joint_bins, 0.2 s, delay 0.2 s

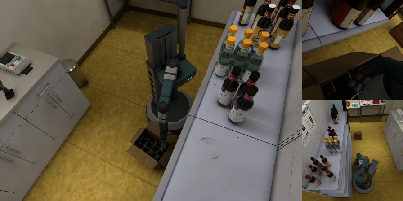R joints 49 102 77 -24 -5, 353 -316 267, -18 12 -98, 70 -69 -21, 43, tips 15 18 125, 21 75 126, 4 76 125. Torso joints 474. Base. Camera 900 -599 2104, -49 21 -85, 53 84 -10

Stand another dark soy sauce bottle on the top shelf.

128 131 124 129 128 114 128 128 128 128 128 128 128 128 128 128 128 128 128
